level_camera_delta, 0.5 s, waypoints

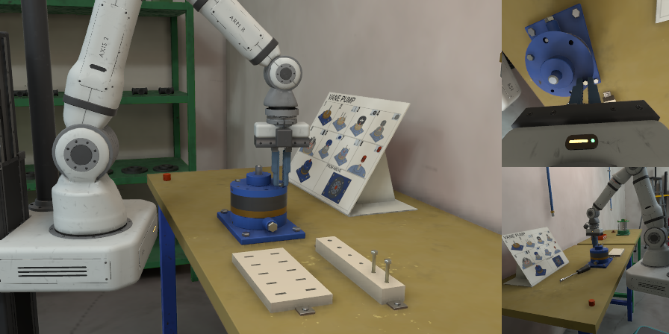R 64 254 1093, 0 100 0, 100 0 8, 9. Base. Camera 368, 0 20 98, 100 0 0

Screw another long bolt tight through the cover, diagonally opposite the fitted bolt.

R500500499500627499491 B500500500
